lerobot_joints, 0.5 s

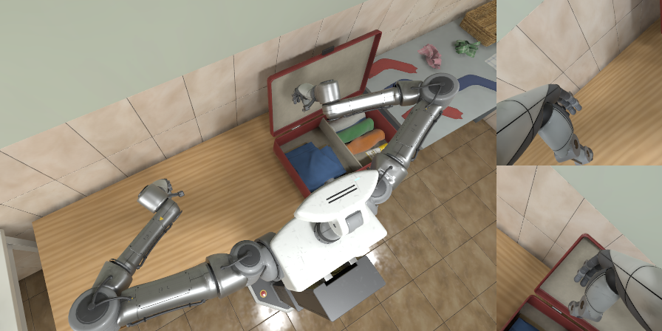R joints 97 90 -103 137 55 -60 79, 567 -313 488, 0 -6 -100, 100 1 0, 38, tips 14 24 134, 25 78 135, 7 78 135, -11 78 132. L joints 79 101 -95 140 64 -51 58, 482 377 410, -20 3 -98, -97 14 21, 74, tips 11 -6 134, 24 -96 135, 7 -96 135, -11 -96 131. Torso joints 922. Base. Camera 57 256 1459, 34 -20 -92, -49 -87 1
{"right_j1.pos": 97.4, "right_j2.pos": 89.8, "right_j3.pos": -102.6, "right_j4.pos": 137.3, "right_j5.pos": 55.3, "right_j6.pos": -59.9, "right_j7.pos": 79.0, "right_grip.pos": 36, "right_thumb_x.pos": 14.2, "right_thumb_y.pos": 24.2, "right_thumb_z.pos": 133.9, "right_index_x.pos": 24.9, "right_index_y.pos": 77.8, "right_index_z.pos": 135.4, "right_middle_x.pos": 6.6, "right_middle_y.pos": 78.1, "right_middle_z.pos": 135.1, "right_ring_x.pos": -10.9, "right_ring_y.pos": 78.3, "right_ring_z.pos": 131.7, "left_j1.pos": 78.6, "left_j2.pos": 101.5, "left_j3.pos": -94.6, "left_j4.pos": 139.8, "left_j5.pos": 63.9, "left_j6.pos": -50.6, "left_j7.pos": 58.1, "left_grip.pos": 71, "left_thumb_x.pos": 11.3, "left_thumb_y.pos": -6.1, "left_thumb_z.pos": 133.8, "left_index_x.pos": 24.4, "left_index_y.pos": -96.1, "left_index_z.pos": 135.1, "left_middle_x.pos": 6.5, "left_middle_y.pos": -96.1, "left_middle_z.pos": 134.9, "left_ring_x.pos": -11.4, "left_ring_y.pos": -96.2, "left_ring_z.pos": 131.2, "t1.pos": 921.8, "forward.pos": 0.0, "left.pos": 0.0, "turn_left.pos": 0.0}

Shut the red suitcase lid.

{"right_j1.pos": 102.3, "right_j2.pos": 97.3, "right_j3.pos": -100.8, "right_j4.pos": 126.2, "right_j5.pos": 72.7, "right_j6.pos": -54.0, "right_j7.pos": 57.9, "right_grip.pos": 37, "right_thumb_x.pos": 13.9, "right_thumb_y.pos": 23.3, "right_thumb_z.pos": 134.0, "right_index_x.pos": 25.0, "right_index_y.pos": 78.2, "right_index_z.pos": 135.5, "right_middle_x.pos": 6.6, "right_middle_y.pos": 78.2, "right_middle_z.pos": 135.2, "right_ring_x.pos": -10.9, "right_ring_y.pos": 78.2, "right_ring_z.pos": 131.7, "left_j1.pos": 78.6, "left_j2.pos": 101.4, "left_j3.pos": -94.6, "left_j4.pos": 139.8, "left_j5.pos": 63.9, "left_j6.pos": -50.6, "left_j7.pos": 58.1, "left_grip.pos": 71, "left_thumb_x.pos": 11.0, "left_thumb_y.pos": -5.7, "left_thumb_z.pos": 133.6, "left_index_x.pos": 24.6, "left_index_y.pos": -96.2, "left_index_z.pos": 134.7, "left_middle_x.pos": 7.2, "left_middle_y.pos": -96.0, "left_middle_z.pos": 135.0, "left_ring_x.pos": -11.3, "left_ring_y.pos": -96.7, "left_ring_z.pos": 131.7, "t1.pos": 921.9, "forward.pos": 0.0, "left.pos": -0.1, "turn_left.pos": 0.0}
